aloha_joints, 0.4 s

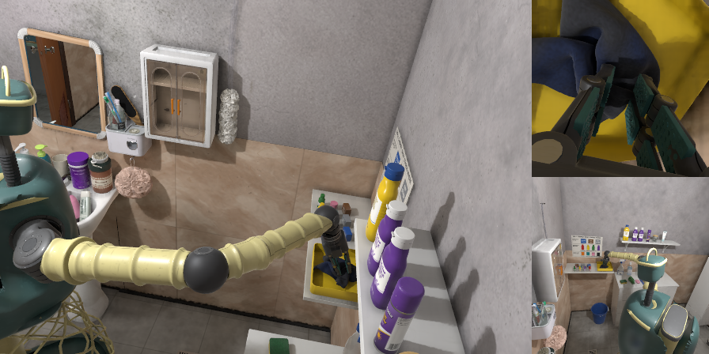R joints 117 52 53 69 91 65 -39, 944 -613 1055, 35 -25 -90, 74 -52 43, 24. Torso joints 629. Base. Camera 14 -1268 2110, 52 65 -55, 82 -57 11
[2.050, 0.900, 0.917, 1.211, 1.592, 1.139, -0.674, 0.22, 0.629, 0.000, 0.000, 0.000]

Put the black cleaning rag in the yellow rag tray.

[1.997, 0.878, 0.920, 1.148, 1.605, 1.096, -0.700, 0.22, 0.629, 0.000, 0.000, 0.000]
